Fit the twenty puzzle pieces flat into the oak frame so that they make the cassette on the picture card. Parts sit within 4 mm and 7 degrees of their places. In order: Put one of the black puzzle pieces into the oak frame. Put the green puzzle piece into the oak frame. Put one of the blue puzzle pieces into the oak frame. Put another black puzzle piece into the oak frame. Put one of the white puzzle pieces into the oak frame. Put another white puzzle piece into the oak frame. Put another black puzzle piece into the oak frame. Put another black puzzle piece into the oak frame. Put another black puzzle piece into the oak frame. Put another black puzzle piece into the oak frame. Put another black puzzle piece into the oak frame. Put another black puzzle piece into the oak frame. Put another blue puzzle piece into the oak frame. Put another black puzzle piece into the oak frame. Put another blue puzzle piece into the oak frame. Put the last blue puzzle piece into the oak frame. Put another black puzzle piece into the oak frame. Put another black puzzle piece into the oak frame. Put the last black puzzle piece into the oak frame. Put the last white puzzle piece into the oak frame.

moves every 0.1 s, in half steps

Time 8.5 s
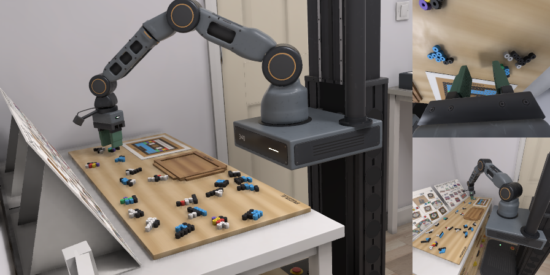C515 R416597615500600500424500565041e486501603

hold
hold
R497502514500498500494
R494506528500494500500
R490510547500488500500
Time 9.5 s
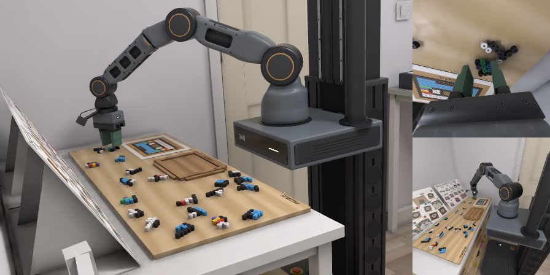C515 R413600628500600500417500556035e484507609

hold
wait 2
R501496504500500500503
R503494508
R507496516
R507500518
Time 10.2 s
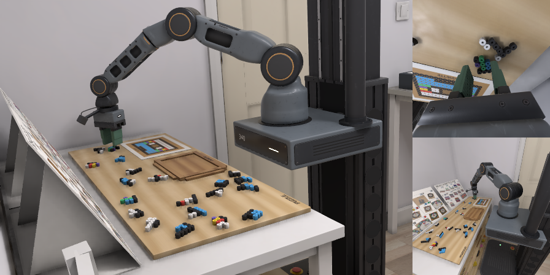C515 R414599630500600500417500556037e484507610

R506504517
R503506511
hold
R501502501
hold
hold
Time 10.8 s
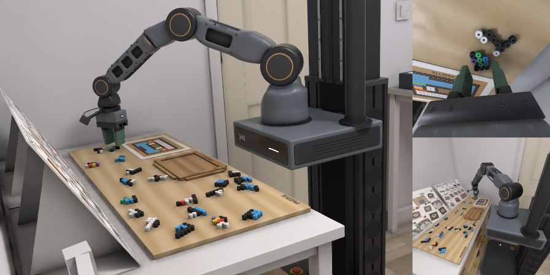C515 R415600632500600500417500556038e484507612

hold
R500512500
R500524500500500500485
R500520500
hold
R500500500
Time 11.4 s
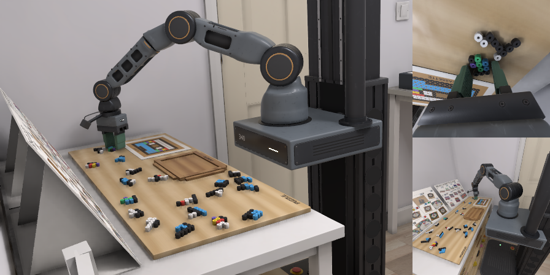C515 R415603632500600500417500556035e484509612

hold
hold
R500498500
R500488500500500500494
R500474500
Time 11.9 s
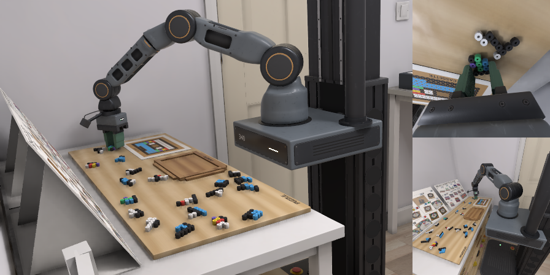C515 R415602632500600500417500556029e484508612

R500466500
R500468500
R500480500
hold
hold
hold
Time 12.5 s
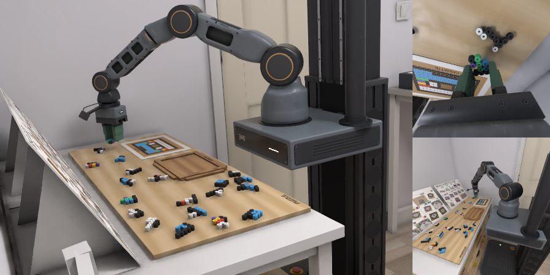C515 R415596632500600500417500556029e485505611

R510500487500508500500
R526500472500520500500
R551500444500540500500
R573502420500558500500
R584502408500568500500
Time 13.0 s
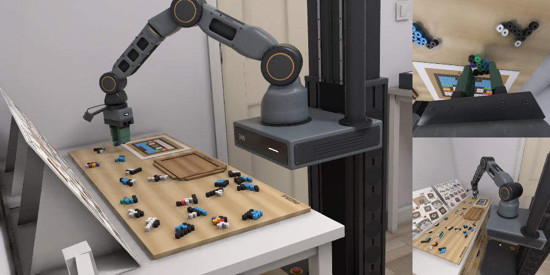C515 R424597622500600500435500576029e490496606

R585502407500570500500
R587502408500570500500
R587502408499568499500
R585502407497568500500
R585502407497570500500
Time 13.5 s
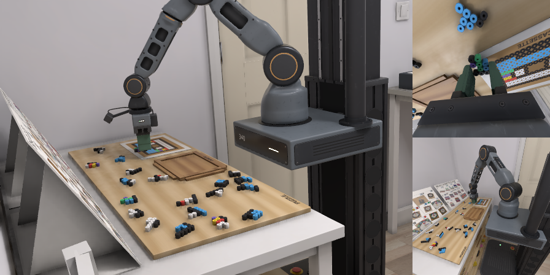C515 R447598598499600500492500600029e500482595

R585502407500570500500
R585502407500570500500
R585502407499570499500
R585502407499570499500
R585502407499568499500
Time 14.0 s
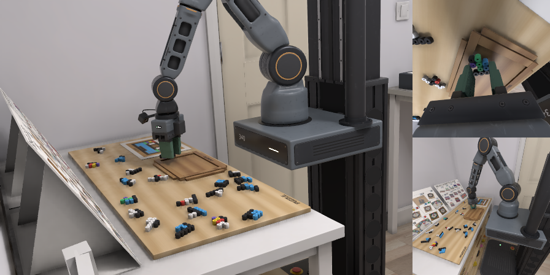C515 R469598574499600500552500585029e510475582

R584502408499568501500
R578502414499564501500
R567502425499556499500
R547502445499540499500
R530502465499526499500
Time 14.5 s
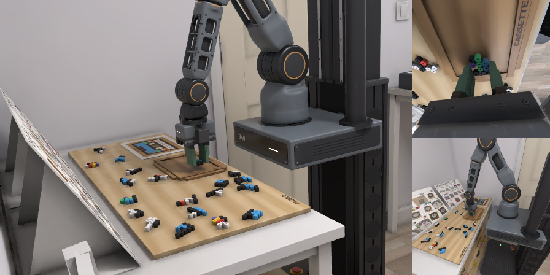C515 R488599554499600501588501548029e519472572

R514502483
hold
hold
hold
hold
R500500500499502501500
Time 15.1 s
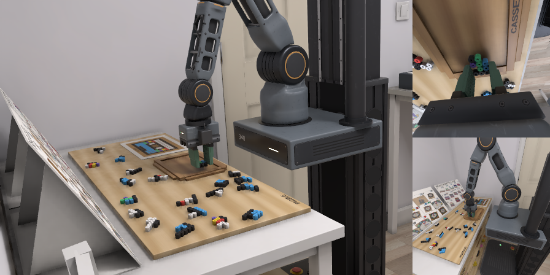C515 R489599552500600500590500544029e519472571

R503502500
R504506501
R503508500
R500508500
R500510500499500499500
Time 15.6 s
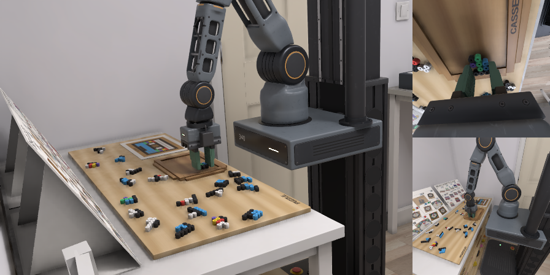C515 R490600552499600499590501543029e519473570

R500510500
R500508500
hold
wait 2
R500498500500500500510
R500498500500500500505
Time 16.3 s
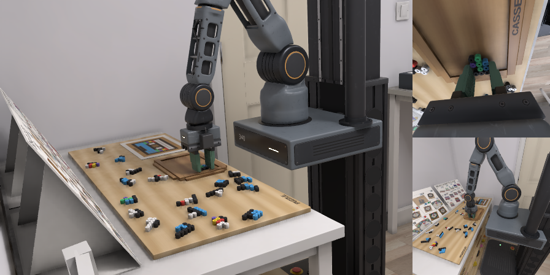C515 R490602552500600499590501543029e517474570

R500500500
hold
hold
hold
R500494500
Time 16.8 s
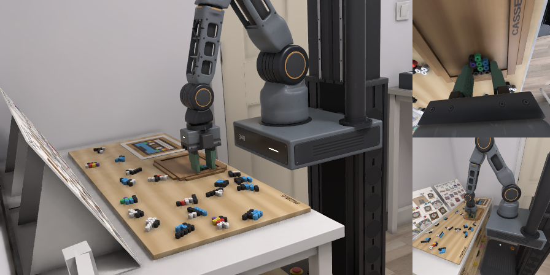C515 R490602552500600499590501543034e517474570

R500482500
R493474493500500500518
R479474482
R456480459500502500500
R427486432500504500500
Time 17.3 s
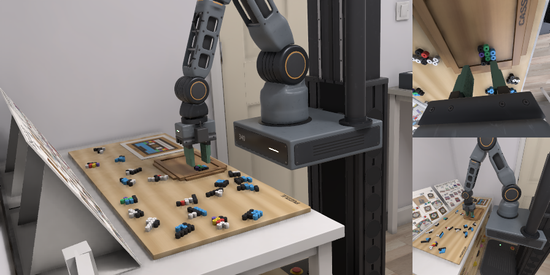C515 R486596548500600499591501542034e520472570

R408494413501504499500
R401498406503504500500
R401500406501504501500
R403500408499506501500
R407502412
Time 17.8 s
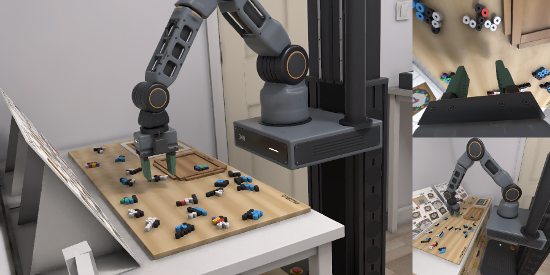C515 R461595524500600500592500539052e508484559

R414506419499504501500
R432514435
R454524456500502500500
R475522477
R490512490499502501500
